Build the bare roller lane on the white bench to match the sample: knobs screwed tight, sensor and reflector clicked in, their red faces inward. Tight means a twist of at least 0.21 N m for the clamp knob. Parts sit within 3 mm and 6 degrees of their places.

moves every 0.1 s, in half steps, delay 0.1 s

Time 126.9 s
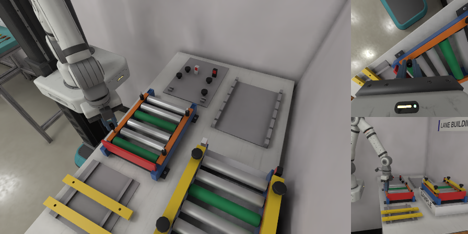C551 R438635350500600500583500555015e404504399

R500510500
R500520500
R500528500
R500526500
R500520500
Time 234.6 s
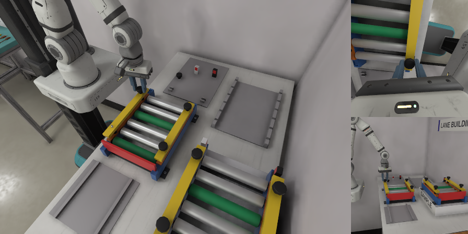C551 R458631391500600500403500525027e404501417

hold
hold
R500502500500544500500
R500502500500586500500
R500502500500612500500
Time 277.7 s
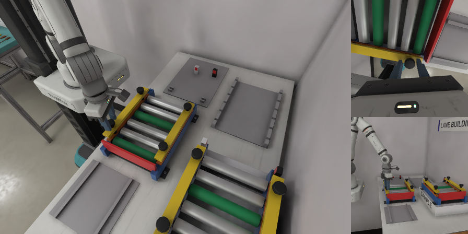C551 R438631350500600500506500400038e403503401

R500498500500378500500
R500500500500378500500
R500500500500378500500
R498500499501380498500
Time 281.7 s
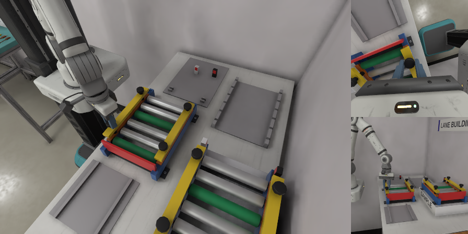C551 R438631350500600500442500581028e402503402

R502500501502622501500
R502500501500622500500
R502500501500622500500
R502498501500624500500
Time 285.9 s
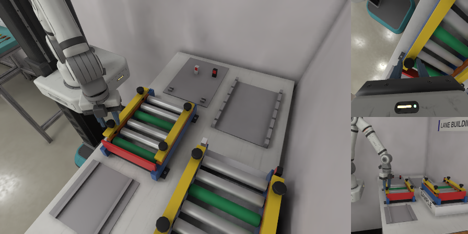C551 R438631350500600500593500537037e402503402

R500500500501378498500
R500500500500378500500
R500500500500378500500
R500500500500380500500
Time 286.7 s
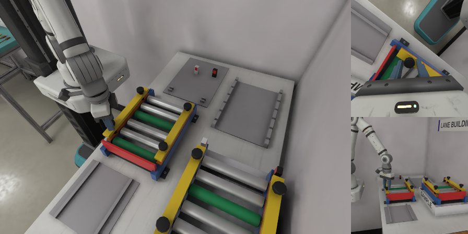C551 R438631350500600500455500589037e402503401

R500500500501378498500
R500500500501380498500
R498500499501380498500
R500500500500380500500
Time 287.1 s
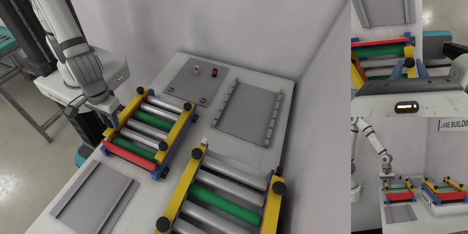C551 R438631350500600500403500526037e403503401

R500500500500386500500
R500498500498424499500
hold
hold
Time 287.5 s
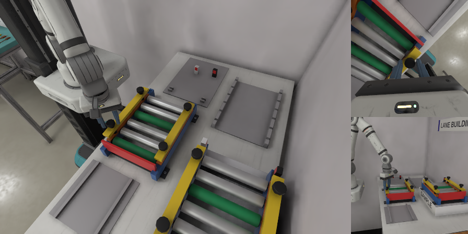C551 R438631350500600500407500464037e403503401

R500500500500500500463
hold
hold
hold
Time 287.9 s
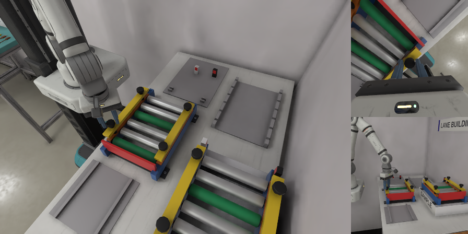C551 R438631350500600500407500462028e402503402

R502500501
hold
R502500501500508500500
R502500501500546500500
R502500501500590500500
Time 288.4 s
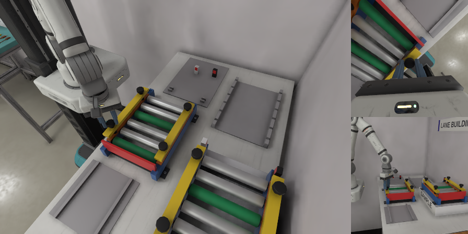C551 R438631350500600500406500466028e402503402

R502500501500616500500
R502500501500622500500
R502500501500622500500
R502500501500622500500
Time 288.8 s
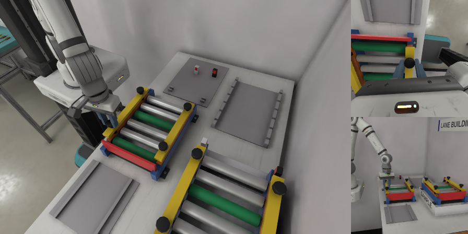C551 R438631350500600500409500541028e402503402

R502500501500624500500
R502500501500624500500
R502500501500622500500
R502500501500622500500
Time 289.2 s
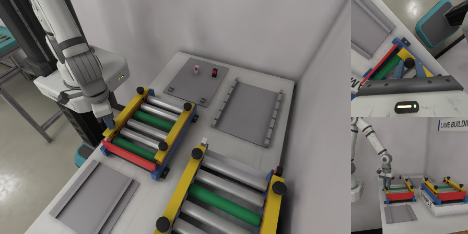C551 R438631350500600500469500595028e402503401

R502500501500622500500
R502500501500624500500
R502500501499624502500
R502500501499624502500
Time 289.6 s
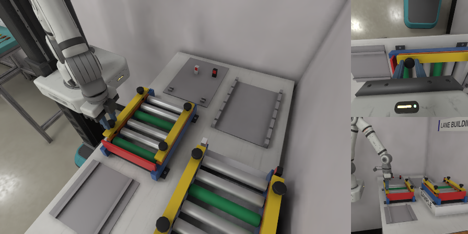C551 R438631350500600500559500581028e402503401

R502500501499622502500
R502500501499622502500
R502500501499622502500
R502500501499622502500
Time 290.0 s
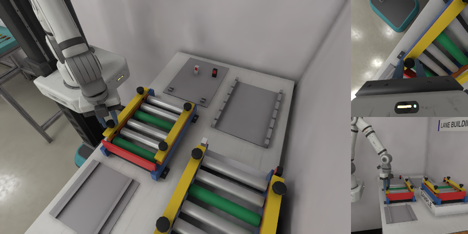C551 R438631350501600500599499511028e402503401

R502500501500622503500
R502498501502624501500
R502498501502624501500
R502498501502622501500
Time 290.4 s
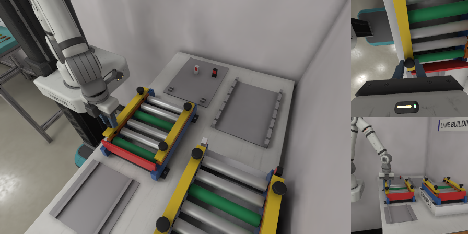C551 R438631350501600500574499433028e402503402

R502498501502622501500
R502498501502622501500
R502498501502622501500
R502498501502622501500
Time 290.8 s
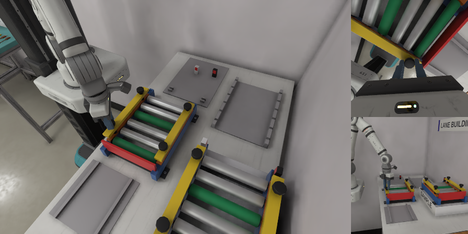C551 R438631350500600499501499400028e402503402

R502498501502624501500
R502498501502616501510
R502498501500576500509
R502498501500532500500
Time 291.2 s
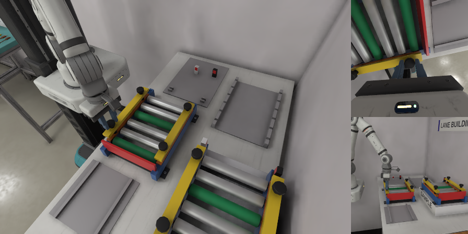C551 R438631350500600500434500425038e402503401

hold
hold
hold
R500500500500454500500
R498500499501408498500
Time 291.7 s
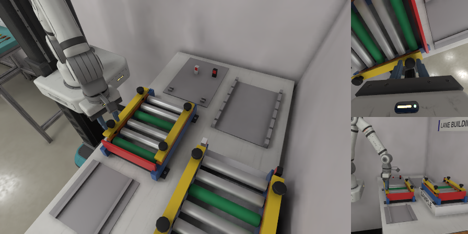C551 R438631350500600500433500426037e403503402

R500500500501382498500
R500500500500380500500
R500500500500378500500
R499500502500378500500
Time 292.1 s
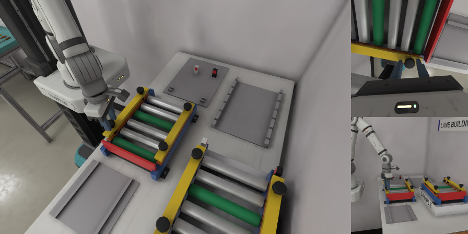C551 R438631350500600500506500400037e403503401

R500500500501378498500
R500498500501378498500
R500498500500380500500
R500500500500380500500
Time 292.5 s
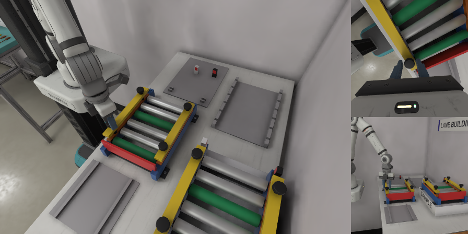C551 R438631350500600500579500438037e402503402

R500500500500378500500
R500500500500378500500
R500500500500378500500
R499500502500380500500
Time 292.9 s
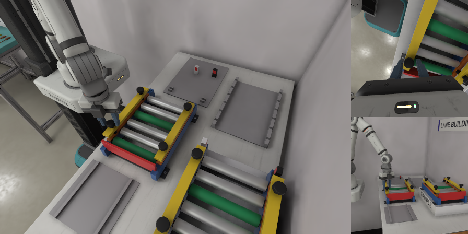C551 R438631350500600500600500506037e402503402

R500500500500380500500
R500500500500380500500
R500500500502378501500
R500500500502378501500
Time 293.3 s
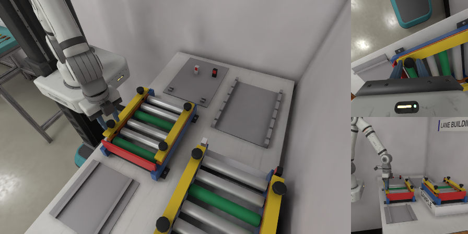C551 R438631350500600500563500578037e402503402

R500498500501378498500
R500498500501380498500
R498500499500380500500
R500500500500378500500
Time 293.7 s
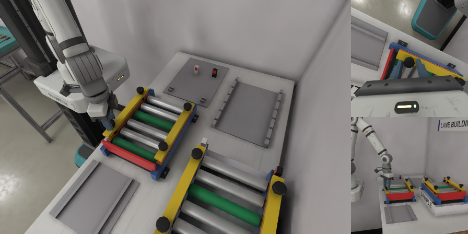C551 R438631350500600500474500596037e403503401

R500500500500378500500
R500498500501378498500
R500500500501380498500
R500500500501380498500
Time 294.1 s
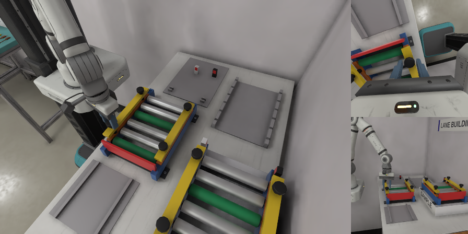C551 R438631350500600500410500545037e402503401

R500500500498380499500
R500500500498386499500
R500500500500424500500
hold
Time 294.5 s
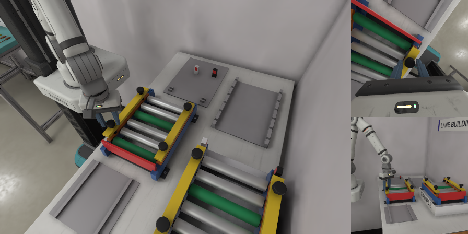C551 R438631350500600500405500468037e402503401

hold
R500500500500500500463
hold
hold
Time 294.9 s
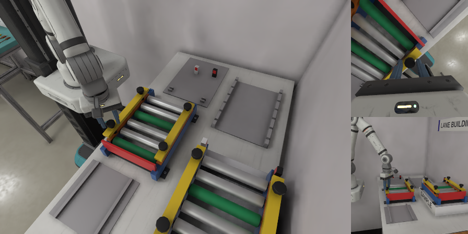C551 R438631350500600500408500462036e403503401

hold
R502498501500508500500
R502498501500546500500
R502498501500590500500
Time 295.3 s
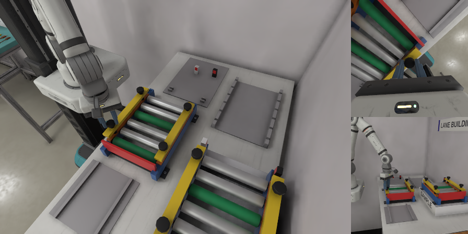C551 R438631350499600500407499463028e403503401

R502498501500616500500
R502498501500622500500
R502498501500622500500
R502498501499624502500
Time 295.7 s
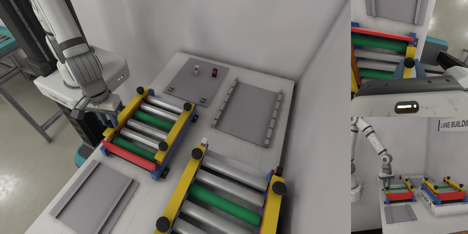C551 R438631350500600500409500540028e402503401

R502498501499624502500
R500498500499622502500
R500498500500622500500
R502498501500622500500
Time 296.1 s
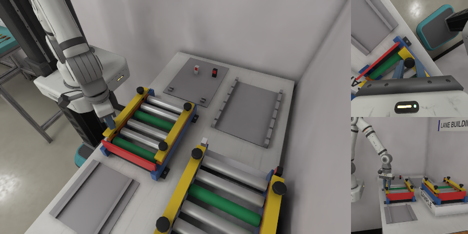C551 R438631350500600500459500591028e402503401

R502498501500622500500
R502498501500622500500
R502498501500622500500
R502498501499622502500
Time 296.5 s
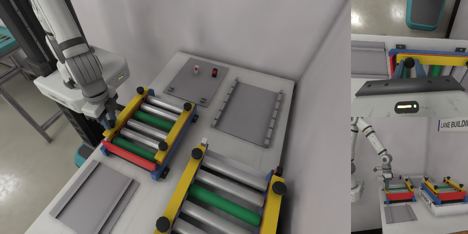C551 R438631350500600500550500587028e402503401

R502498501499622502500
R502498501499620502500
R502498501499620502500
R502498501499622502500
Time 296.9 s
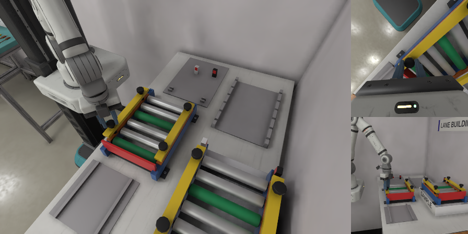C551 R438631350500600500598500521028e402503401

R502498501499622502500
R502498501502622501500
R502498501502620501500
R502498501502620501500
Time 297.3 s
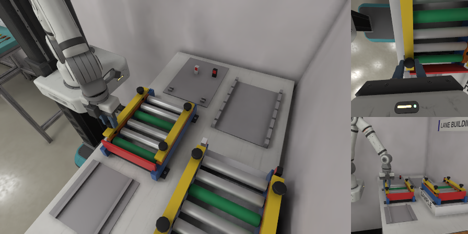C551 R438631350500600500581500441028e402503401

R502498501502622501500
R502498501502622501500
R502498501502622501500
R502498501502620501500
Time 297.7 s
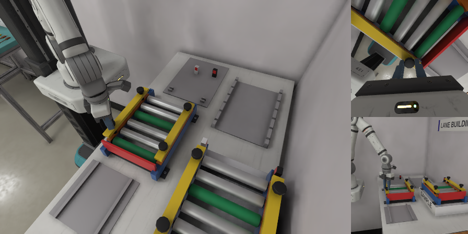C551 R438631350500600500511500401028e402503401

R502498501500620500500
R502498501500614500510
R502496501500576500509
R502496501500532500500
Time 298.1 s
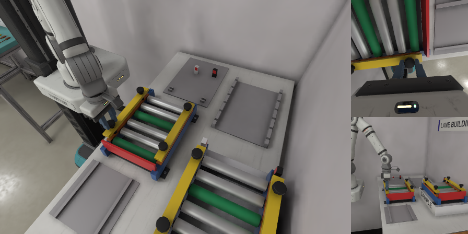C551 R438631350500600500437500423030e402503401

hold
hold
hold
R500500500500454500500
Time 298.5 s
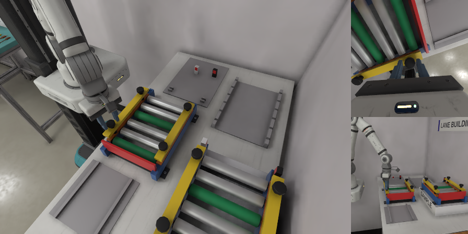C551 R438631350500600500432500427037e402503402

R500500500500408500500
R500500500500380500500
R500500500500380500500
R500500500500380500500
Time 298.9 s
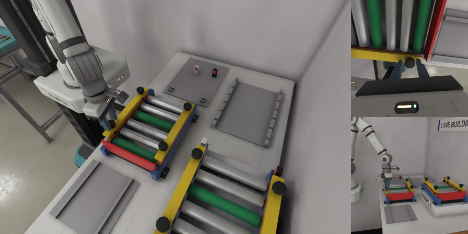C551 R438631350500600500496500400037e402503402

R500500500501378498500
R500500500501378498500
R498500499500380500500
R500500500500380500500
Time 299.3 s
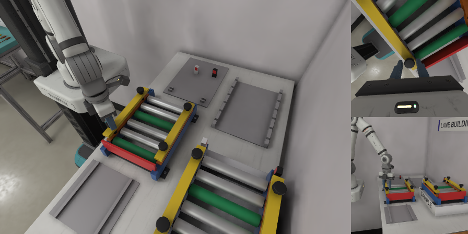C551 R438631350500600500572500430037e402503402

R500500500500378500500
R500500500500378500500
R500498500500380500500
R500498500500380500500
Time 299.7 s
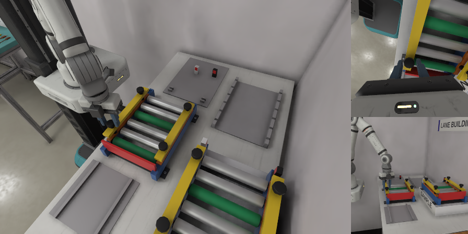C551 R438631350500600500600500496037e402503401

R500500500500380500500
R500500500500378500500
R499500502500378500500
R500500500500378500500
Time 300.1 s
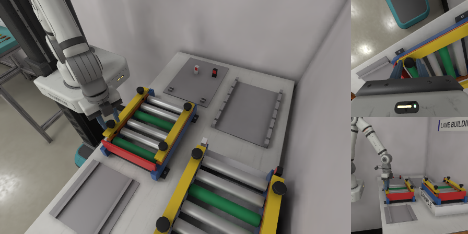C551 R438631350500600500562500578037e402503402

R500500500500380500500
R500500500500380500500
R500498500500380500500
R500500500500378500500
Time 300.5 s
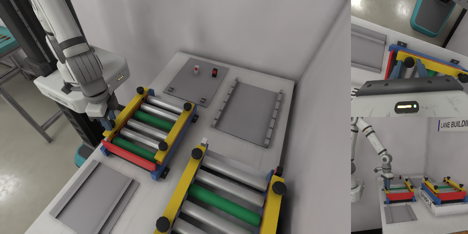C551 R438631350500600500484500599037e402503402

R500500500500378500500
R500500500500380500500
R500498500500380500500
R500500500500380500500
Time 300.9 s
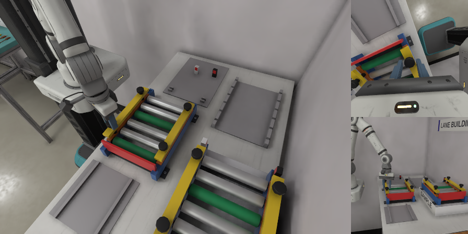C551 R438631350500600500422500563037e402503402

R500500500500378500500
R500500500500378500500
R500498500501386498500
R500500500501426498500
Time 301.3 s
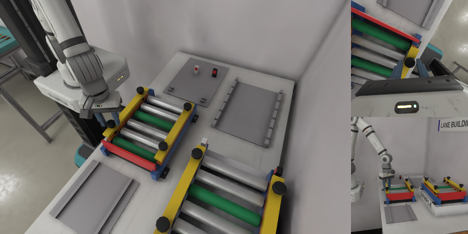C551 R438631350500600500403500475037e402503402

R498500499500470500500
hold
R500500500500500500463
hold
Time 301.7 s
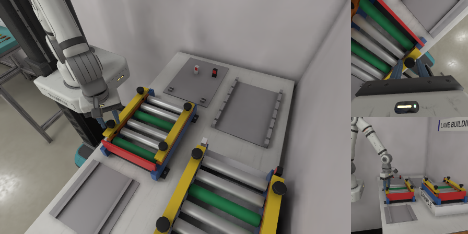C551 R438631350500600500407500462037e402503401

hold
hold
hold
hold
R502498501500508500500
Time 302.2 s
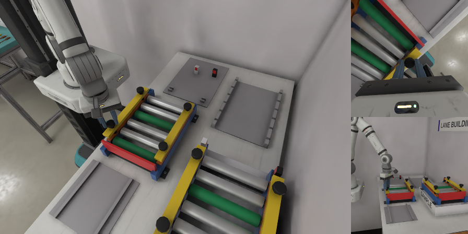C551 R438631350500600500407500462027e402503401

R502498501500546500500
R502498501500588500500
R502498501500614500500
R502498501500622500500
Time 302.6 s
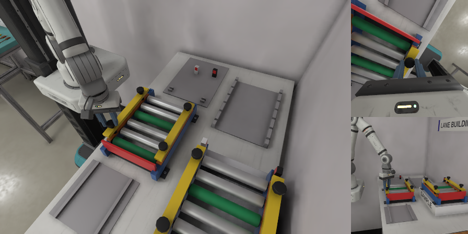C551 R438631350500600500401500510027e402503401

R502498501499622502500
R502498501499622502500
R502498501500622500500
R502498501502622501500
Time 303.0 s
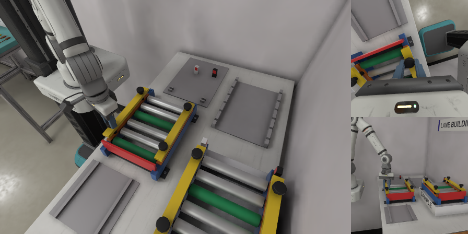C551 R438631350500600499441500581027e402503402

R502498501500622500500
R502498501500622500500
R502498501500622500500
R502498501500622500500
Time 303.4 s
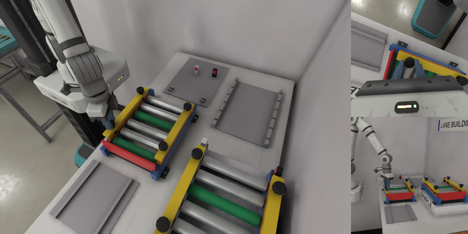C551 R438631350500600500520500598027e403503401

R502498501500622500500
R502498501500622500500
R502498501500622500500
R502498501500622500500
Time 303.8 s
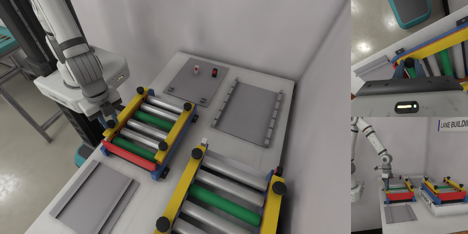C551 R438631350500600500586500551027e403503401

R502498501500622500500
R502498501499622502500
R502498501499622502500
R502498501499614502500
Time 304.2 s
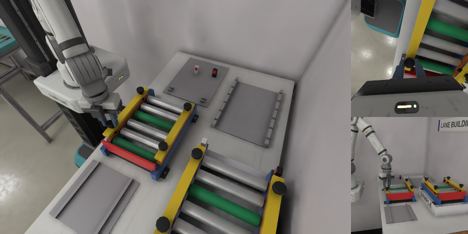C551 R438631350500600500596500472027e402503401

R502498501500576500500
R502498501500534500500
hold
hold
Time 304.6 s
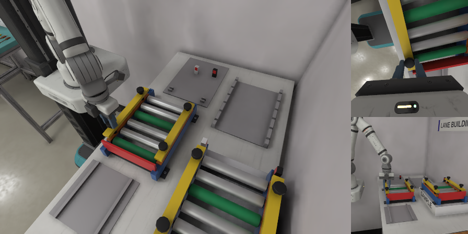C551 R438631350500600500582500443028e402503401

R502498501500504500510
hold
hold
hold
R500496500
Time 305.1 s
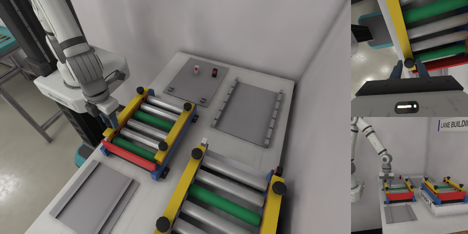C551 R438631350500600500581500442038e402503402

R498484499
R503470502500498500492
R518460516500490500500
R537460533500480500500
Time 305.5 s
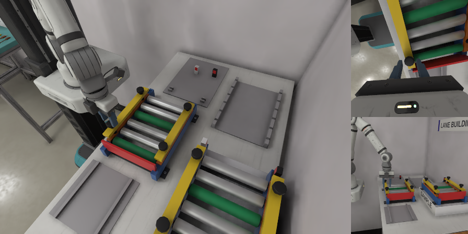C551 R439626351500600500582500443030e400502405

R560472553502470501500
R576490568502462501500
R585506577501460498500
R586512578501460498500
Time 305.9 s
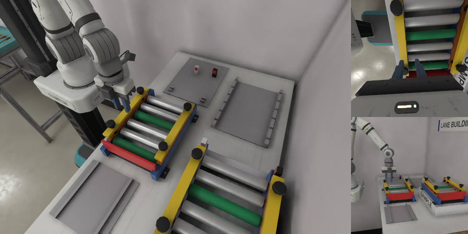C551 R451622361499600500592501461030e401501409

R585514577501460498500
R588514577501460498500
R588514577501460498500
R586514578501460498500
